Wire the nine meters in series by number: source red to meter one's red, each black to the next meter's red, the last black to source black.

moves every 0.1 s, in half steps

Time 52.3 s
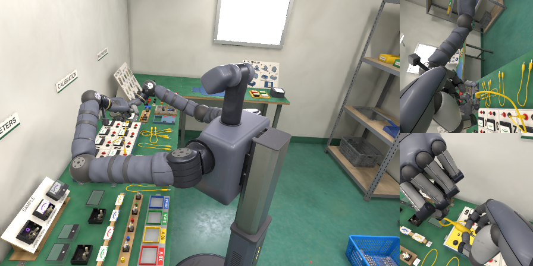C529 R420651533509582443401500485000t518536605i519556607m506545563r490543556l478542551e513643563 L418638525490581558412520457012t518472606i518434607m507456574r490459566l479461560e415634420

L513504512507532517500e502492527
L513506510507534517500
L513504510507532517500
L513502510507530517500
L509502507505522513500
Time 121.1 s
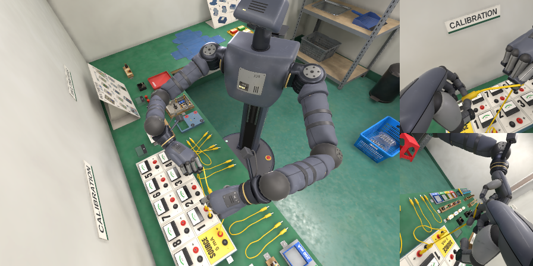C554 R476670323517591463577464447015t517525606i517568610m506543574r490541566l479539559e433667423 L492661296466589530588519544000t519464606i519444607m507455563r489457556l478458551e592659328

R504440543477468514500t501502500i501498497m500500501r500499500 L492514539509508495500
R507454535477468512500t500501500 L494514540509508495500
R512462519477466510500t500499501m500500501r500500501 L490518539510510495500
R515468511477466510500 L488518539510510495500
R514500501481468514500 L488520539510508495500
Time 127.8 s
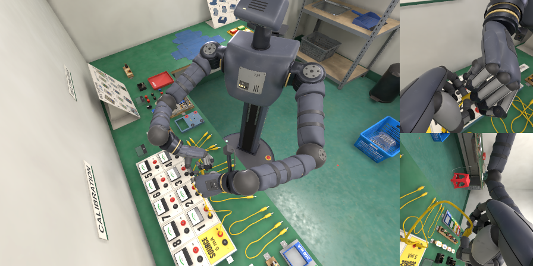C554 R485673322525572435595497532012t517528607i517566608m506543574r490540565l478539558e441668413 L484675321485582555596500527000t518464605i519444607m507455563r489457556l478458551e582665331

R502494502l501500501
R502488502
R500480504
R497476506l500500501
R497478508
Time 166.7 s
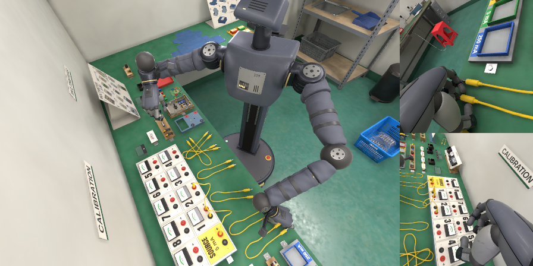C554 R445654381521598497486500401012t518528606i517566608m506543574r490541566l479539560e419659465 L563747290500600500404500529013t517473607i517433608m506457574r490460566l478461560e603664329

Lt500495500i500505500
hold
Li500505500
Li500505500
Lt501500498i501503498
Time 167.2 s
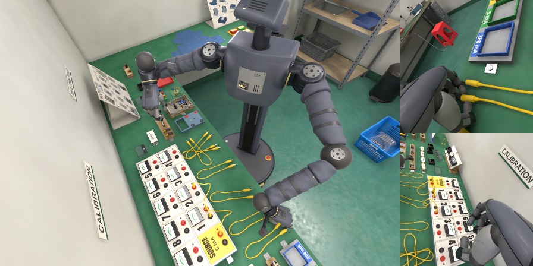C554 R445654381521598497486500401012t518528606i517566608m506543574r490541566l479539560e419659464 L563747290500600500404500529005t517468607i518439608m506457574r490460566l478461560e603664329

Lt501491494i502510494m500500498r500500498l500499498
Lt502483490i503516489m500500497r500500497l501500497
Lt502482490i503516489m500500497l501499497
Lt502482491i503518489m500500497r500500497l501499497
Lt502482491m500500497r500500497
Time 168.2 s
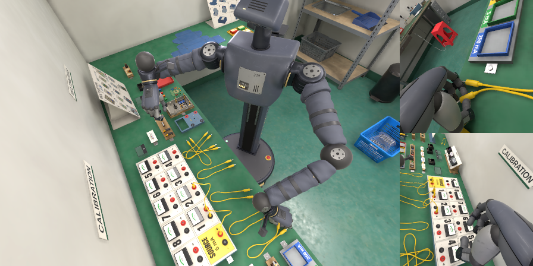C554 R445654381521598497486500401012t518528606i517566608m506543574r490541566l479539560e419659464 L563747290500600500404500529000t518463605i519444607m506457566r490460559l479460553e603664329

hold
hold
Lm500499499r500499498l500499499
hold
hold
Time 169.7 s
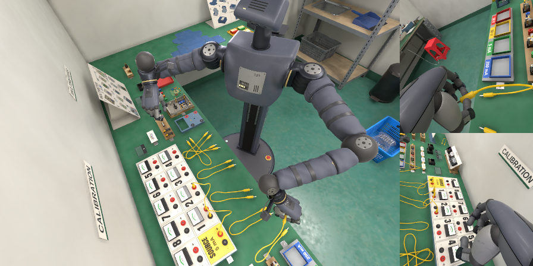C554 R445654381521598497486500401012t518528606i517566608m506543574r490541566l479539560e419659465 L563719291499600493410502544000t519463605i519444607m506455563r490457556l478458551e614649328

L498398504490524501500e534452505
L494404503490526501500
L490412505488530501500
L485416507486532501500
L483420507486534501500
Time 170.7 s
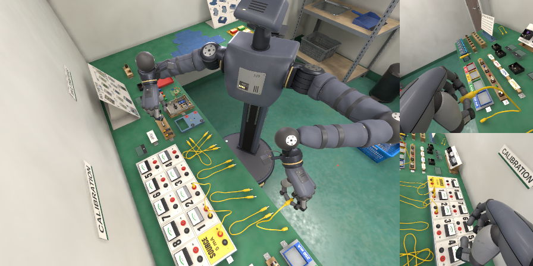C554 R445654381521598497486500401012t518528606i517566608m506543574r490541566l479539560e419660464 L556671293485595473452517586000t519463605i519444607m506455563r490457556l478458551e630631334

L483422507486536501500
L483422507486534503500e531480517
L483422507486534503500e532478519
L485422507486536503500
L483426507486536503500
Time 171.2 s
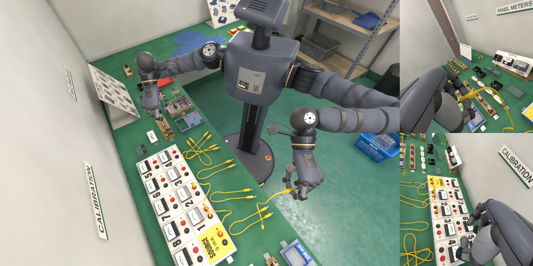C554 R445654382521598497486500401012t518528606i517566608m506543574r490541566l479539560e419659465 L551650295474591467481528594000t519463605i519444607m506455563r490457556l478458551e638627339

L481426506486534503500
L479432506486534503500
L477436508486536503500
L477440508486536503500
L477440508486534503500
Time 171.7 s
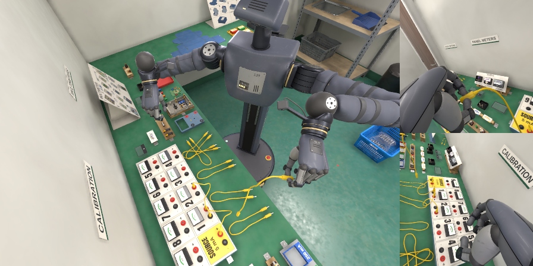C554 R445654381521598497486500401012t518528606i517566608m506543574r490541566l479539560e419659465 L545634296463586466508539592000t519463605i519444607m506455563r490457556l478458551e643626342

L475438508486534503500e511490509
L475438506486536503500
L475440506486536503500
L475440508486534503500
L467434509486532503500
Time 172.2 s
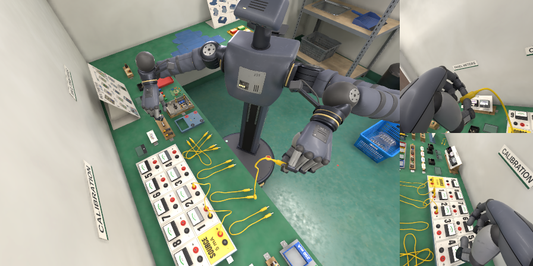C554 R445654381521598497486500401012t518528606i517566608m506543574r490541566l479539560e419659465 L537616299450581469537552577000t519463605i519444607m506455563r490457556l478458551e644624343

L459430512488530503500
L448424515490528501500
L440418517490524501500e451458486
L434416518490522501500t500483490i505519485
L434416520492522501500
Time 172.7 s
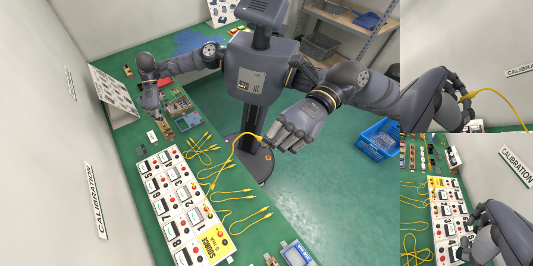C554 R445654381521598497486500401012t518528606i517566608m506543574r490541566l479539560e419659465 L522595303443578475553559560000t519463605i519444607m506455563r490457556l478458551e633615340

L438418519492522503500
L440420517492520503500
L451436514492516501500
L465454511494512501500e464474501
L482474504
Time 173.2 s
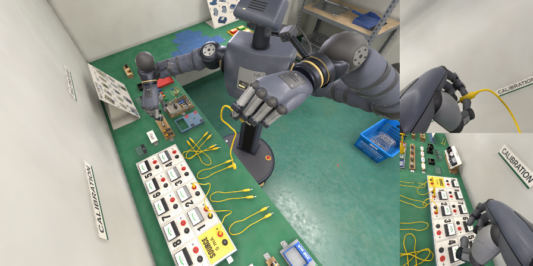C554 R445654381521598497486500401012t518528606i517566608m506543574r490541566l479539560e419659465 L508578307438576479561563548000t518464605i519444607m506455563r490457556l478458551e617606337

hold
L502500500
hold
hold
hold
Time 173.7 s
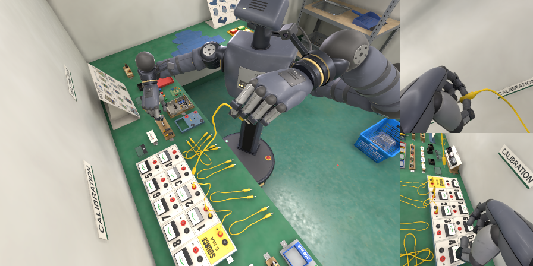C554 R445654381521598497486500401012t518528606i517566608m506543574r490541566l479539560e419659465 L508577307438576479561563548000t518464605i519444607m506455563r490457556l478458551e617605338

hold
B500500493
B500500477
R500500502 L498500502 B500500458
L491500505500502500500 B500500446
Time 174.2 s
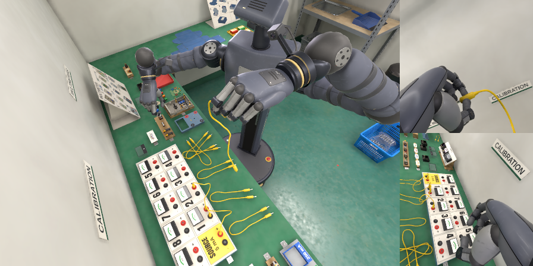C554 R441654390520598495478500403012t518528606i517566608m506543574r490541566l479539560e420659473 L497577311436575484564563543000t518464605i519444607m506455563r490457556l478458551e610605334

R493502505 B500500445
R498500504 B500500453
B500500469
R506498497 L509498495
R507498495 L511498493
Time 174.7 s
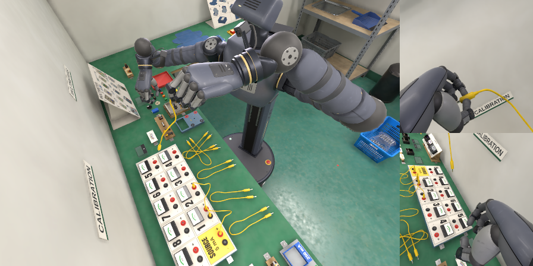C554 R433654406520598492466500406012t518528606i517566608m506543574r490541566l479539560e424659493 L479577320435576492570563534000t518464605i519444607m506455563r490457556l478458551e592605328

hold
R500500498
hold
hold
hold
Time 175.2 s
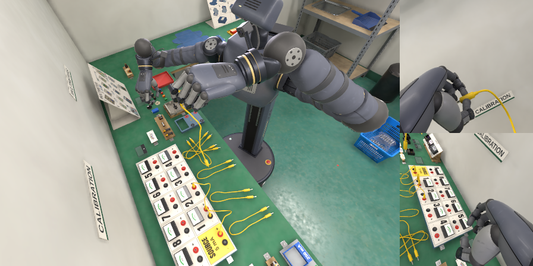C554 R434654405520598493466500406012t518528606i517566608m506543574r490541566l479539560e424659492 L480577320435575492569563534000t518464605i519444607m506455563r490457556l478458551e593606328

hold
hold
hold
hold
hold
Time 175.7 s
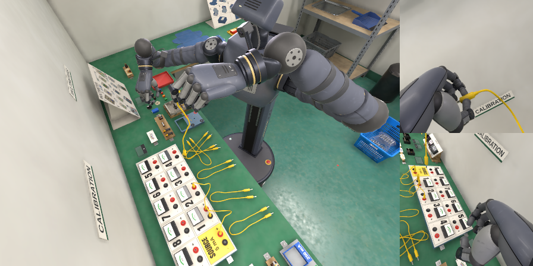C554 R434654405520598493466500406012t518528606i517566608m506543574r490541566l479539560e424659492 L481577319435575492569563534000t518464605i519444607m506455563r490457556l478458551e593606328

hold
R505500486500500498500 L502500498
R511502469498500496500 L500500496
R519504445497498494500 L501500494
R525506426497498492500 L501500494t501483491i505519484
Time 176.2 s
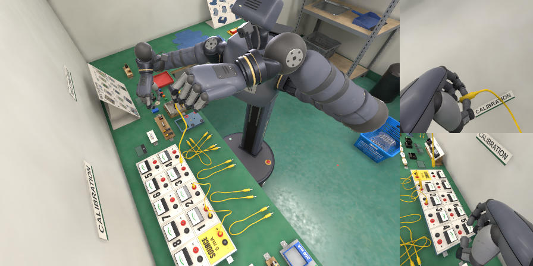C554 R437654397523597492467500406012t518528606i517566608m506543574r490541566l479539560e423660486 L481577319435575492569563534000t518464605i519444607m506455563r490457556l478458551e593606328

R530506414497498488500
R532506408497498488500
R532508408495498488500
R532506408495498488500
R532506408495498488500
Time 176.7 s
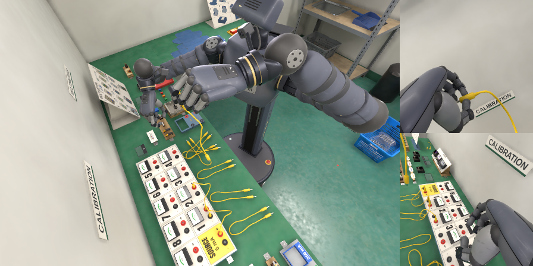C554 R446656372535593490470501405012t518528606i517566608m506543574r490541566l479539560e425663463 L481577318435575492569563534000t517464605i519444607m506455563r490457556l478458551e593606328

R532508408495498490500
R532508408495500490500
R532508408495500488500
R530506412495498488500
R527506420495498490500
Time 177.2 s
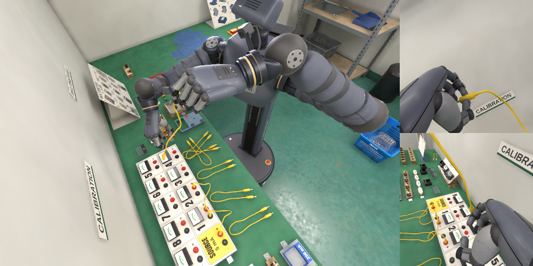C554 R454658348545588487471501404012t518528606i517566608m506543574r490541566l479539560e431664443 L481577318435575492569563535000t517464605i519444607m506455563r490457556l478458551e593606328

R521504440497500494500
R516502461496500496500
R506500482 L500498502
R500500496
hold
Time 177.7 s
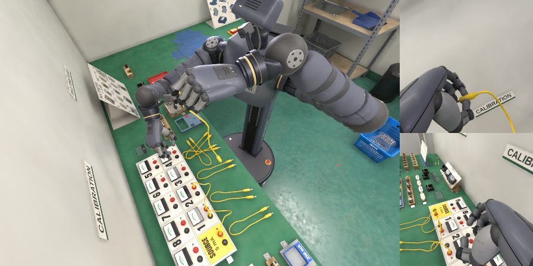C554 R457658341548587486472500404012t518528606i517566608m506543574r490541566l479539560e434664436 L481577318435575492569563535000t517464605i519444607m506455563r490457556l478458551e593606328

hold
hold
hold
hold
hold
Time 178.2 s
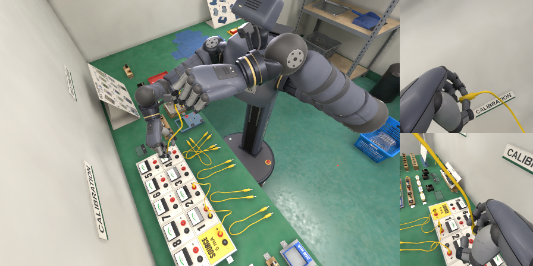C554 R457658341548587486472500404012t518528606i517566608m506543574r490541566l479539560e434664436 L481577318435575492569563534000t517464605i519444607m506455563r490457556l478458551e593606328

hold
hold
hold
hold
hold
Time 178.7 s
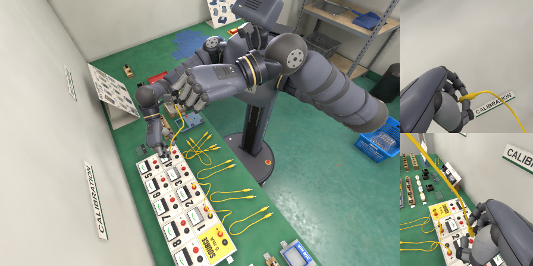C554 R457658341548587486472500404012t518528606i517566608m506543574r490541566l479539560e434664436 L481577318435575492569563534000t517464605i519444607m506455563r490457556l478458551e593606328

hold
hold
hold
hold
hold
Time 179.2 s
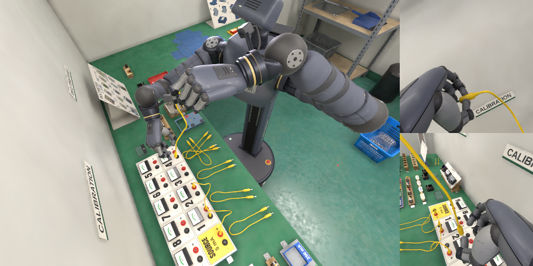C554 R457658341548587486472500404012t518528606i517566608m506543574r490541566l479539560e434664436 L481577318435575492569563534000t517464605i519444607m506455563r490457556l478458551e593606328

hold
hold
hold
hold
hold
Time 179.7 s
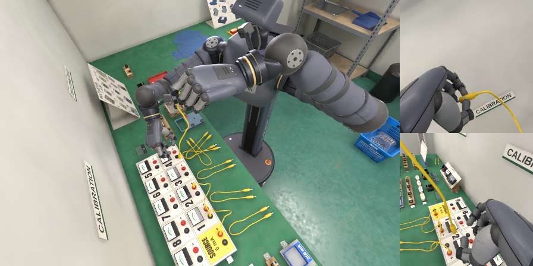C554 R457658341548587486472500404012t518528606i517566608m506543574r490541566l479539560e434664436 L481577318435575492569563534000t517464605i519444607m506455563r490457556l478458551e593606328

hold
hold
hold
hold
hold
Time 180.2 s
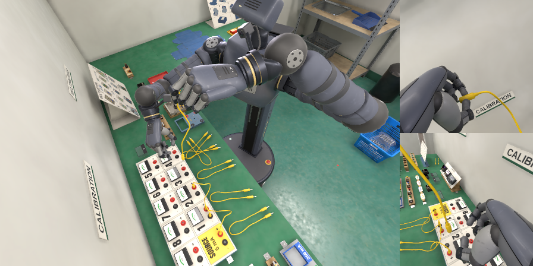C554 R457658341548587486472500404012t518528606i517566608m506543574r490541566l479539560e434664436 L481577318435575492569563534000t517464605i519444607m506455563r490457556l478458551e593606328

hold
hold
hold
hold
hold
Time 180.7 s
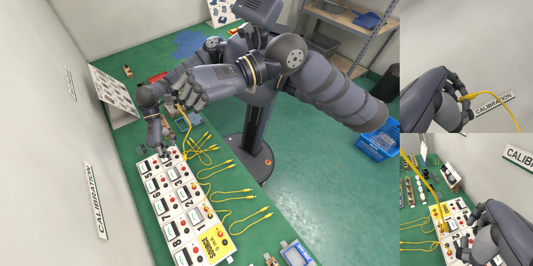C554 R457658341548587486472500404012t518528606i517566608m506543574r490541566l479539560e434664436 L481577318435575492569563534000t517464605i519444607m506455563r490457556l478458551e593606328

hold
Lt504483491
hold
hold
hold
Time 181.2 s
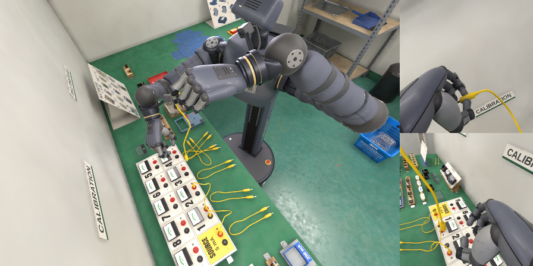C554 R457658341548587486472500404012t518528606i517566608m506543574r490541566l479539560e434664436 L481577318435575492569563534000t518464606i519444607m506455563r490457556l478458551e593606328

hold
hold
hold
hold
hold
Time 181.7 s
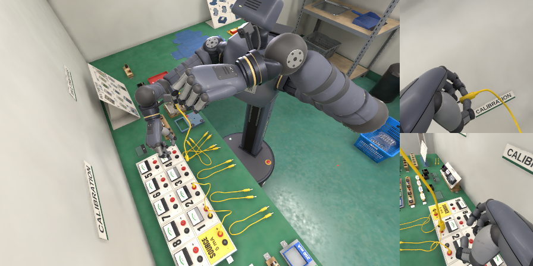C554 R457658341548587486472500404012t518528606i517566608m506543574r490541566l479539560e434664436 L481577318435575492569563534000t519464606i519444607m506455563r490457556l478458551e593606328

hold
hold
hold
hold
hold
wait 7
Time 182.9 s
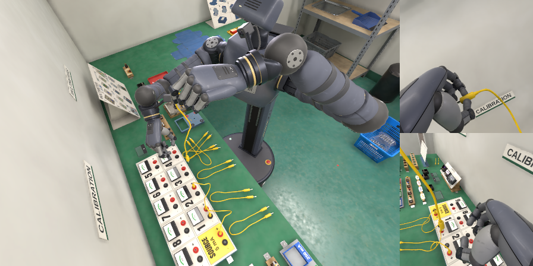C554 R457658341548587486472500404012t518528606i517566608m506543574r490541566l479539560e434664436 L481577318435575492569563534000t519464606i519444607m506455563r490457556l478458551e593606328

R509506495
R519512488498500500500
R532522481496500500500
R540526477496500500500
R540524479
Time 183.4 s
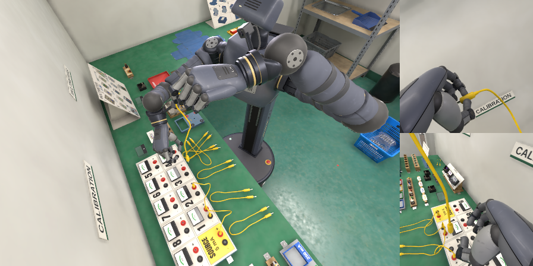C554 R463663337548586484472498404012t518528606i517566608m506543574r490541566l479539560e437667434 L481577318435575492569563534000t519464606i519444607m506455563r490457556l478458551e593606328

R536514481498500502500
R531510487
R525506492
R518502496
R512500497
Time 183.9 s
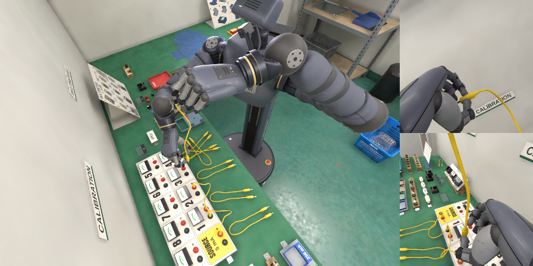C554 R471665334547587484472497404012t518528606i517566608m506543574r490541566l479539560e439668431 L481577318435575492569563534000t519464606i519444607m506455563r490457556l478458551e593606328

R506500499
hold
hold
Rt500504500i501496500 Lt501483491
Rt500505500i501495500
hold
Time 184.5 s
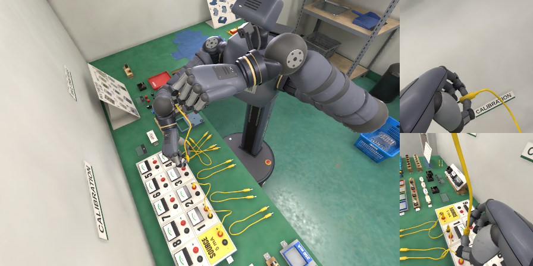C554 R471665333547587484472497404007t518531606i518563608m506543574r490541566l479539560e440668431 L481577318435575492569563534000t518464606i519444607m506455563r490457556l478458551e593606328

Ri500495500
Ri500495500
Rt500501500i500495500
Rt500502500i501495500
Rt500501500i500499500
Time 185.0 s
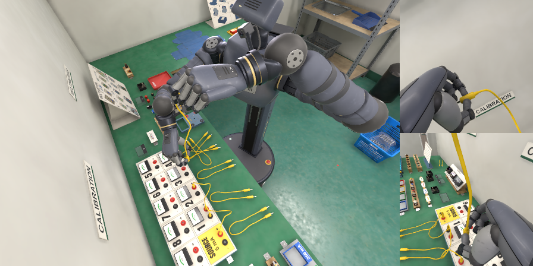C554 R471665333547587484472497404002t518533607i518558608m506543574r490541566l479539560e440668431 L481577318435575492569563534000t518464606i519444607m506455563r490457556l478458551e593606328

Rt501507496i502493495m500500499r500500499l500500499
Rt502516491i503486490m500500497r500500497l501500497
Rt503521486i504481485
Rt502520487i504481486m500500497r500500497
Rt502521487i504479486m500500497r500500497l501500497
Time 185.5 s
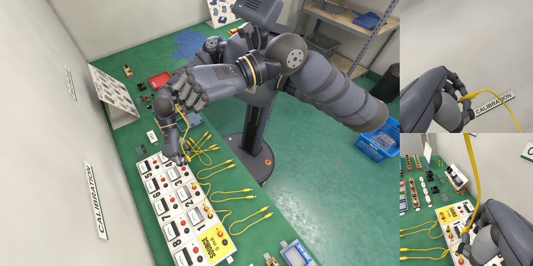C554 R471665333547587484472497404000t518535606i519557607m506544571r490540562l479539557e440668431 L481577318435575492569563534000t518464606i519444607m506455563r490457556l478458551e593606328

Rm500500497
Rt503521487m500500497r500500497
Rt503522486i505480485m500500497r500500497l500500498
hold
Ri505480484m500500497r499501498l500501498
hold
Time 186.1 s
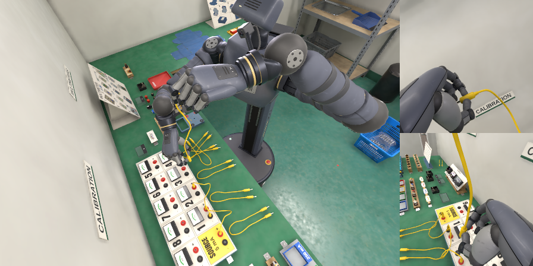C554 R471665333547587484472497404000t518536607i518556608m506544566r491540558l479539553e440668431 L481577318435575492569563534000t518464606i519444607m506455563r490457556l478458551e593606328

hold
Rt502516490i504485489m500500499r500501499
Rt500505498i501495498m500500501r501500500
Rt500499500i500501500
Rt500497500i500502500r500499501
Rt500496500i499504500
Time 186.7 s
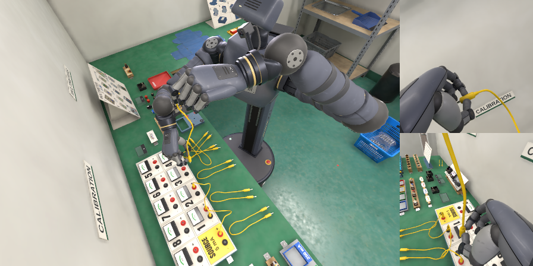C554 R471665333547587484472497404001t518534606i519557608m506544565r491541558l479540552e440668431 L481577318435575492569563534000t518464606i519444607m506455563r490457556l478458551e593606328

Rt500493500i499508500m500500502r499500502l500499502
Ri499508499m500500505r500499503l500500503
Rm500500506r500501504l500499503
Rm500500506r500500504
Rm500500504r500501503l500500503
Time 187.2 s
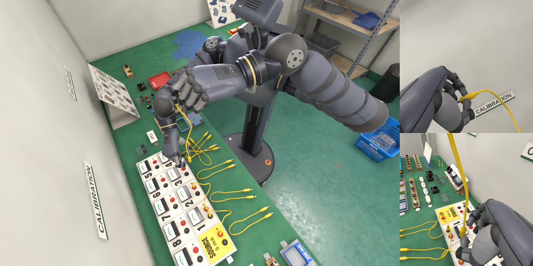C554 R471665333547587484472497404011t518528606i517566608m506543571r490541562l479539556e440668431 L481577318435575492569563534000t518464606i519444607m506455563r490457556l478458551e593606328

Rr500499503
Rr500500502l500501503
Rm500500501r500500502l500500502
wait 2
R504500500498500500500
R506502499
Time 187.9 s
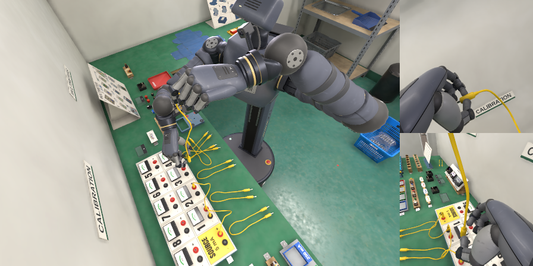C554 R471665333547587483472497404011t518528606i517566608m506543574r491540566l478539559e440669431 L481577318435575492569563534000t518464606i519444607m506455563r490457556l478458551e593606328

R508502497498500500500
R508502497498500500500
R506500499498500500500
hold
hold
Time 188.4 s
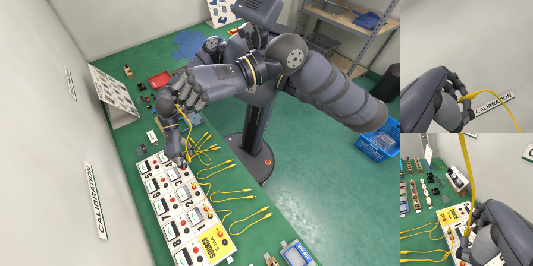C554 R473665333547586482472495404011t518528606i517566608m506543574r491540566l478539559e440669431 L481577318435575492569563534000t518464606i519444607m506455563r490457556l478458551e593606328

hold
R498500502
Rt500504500i501496500
Rt500505500i501495500
hold
Ri500495500
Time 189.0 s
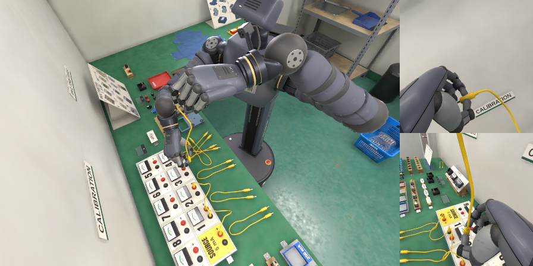C554 R473666333547586482472495404005t518532607i518561608m506543574r491540566l478539559e440670431 L481577318435575492569563534000t518464606i519444607m506455563r490457556l478458551e593606328

Ri500495500
Rt499501500i500495500
Rt500503500i501495500
Rt501503498i501496498
Rt501512493i502489493m500500497r499500498l501500498
